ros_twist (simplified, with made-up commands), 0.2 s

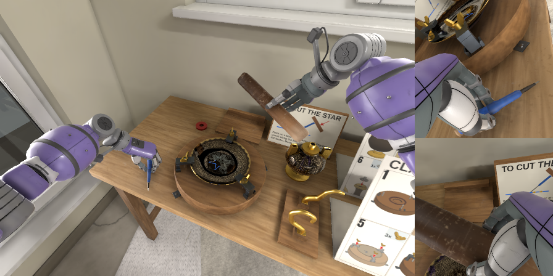R 604 -171 261, -3 74 -67, 69 -47 -55, 42, tips 16 16 125, 21 73 125, 4 74 125, -12 74 121. L 538 226 26, 2 0 -100, -18 98 -1, 10, tips 15 -32 125, 24 -56 126, 6 -57 125, -10 -43 56. Base. Head 2 45. Camera 139 3 580, 71 3 -70, 4 -100 0

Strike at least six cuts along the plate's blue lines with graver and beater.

right_twist: {linear: {x: 0.000, y: 0.000, z: 0.000}, angular: {x: 0.00, y: 0.00, z: 0.00}}
right_gripper: {position: 0.028}
right_thumb: {thumb_x: 0.000, thumb_y: 0.000, thumb_z: 0.000}
right_index: {index_x: 0.000, index_y: 0.000, index_z: 0.000}
right_middle: {middle_x: 0.000, middle_y: 0.000, middle_z: 0.000}
right_ring: {ring_x: 0.000, ring_y: 0.000, ring_z: 0.000}
left_twist: {linear: {x: -0.003, y: 0.001, z: -0.037}, angular: {x: 0.02, y: 0.03, z: 0.00}}
left_gripper: {position: 0.000}
left_thumb: {thumb_x: 0.000, thumb_y: 0.000, thumb_z: 0.000}
left_index: {index_x: 0.000, index_y: 0.000, index_z: 0.000}
left_middle: {middle_x: 0.000, middle_y: 0.000, middle_z: 0.000}
left_ring: {ring_x: 0.000, ring_y: 0.000, ring_z: 0.000}
cmd_vel: {linear: {x: 0.000, y: 0.000}, angular: {z: 0.00}}
head: {pan: 0.00, tilt: 0.00}
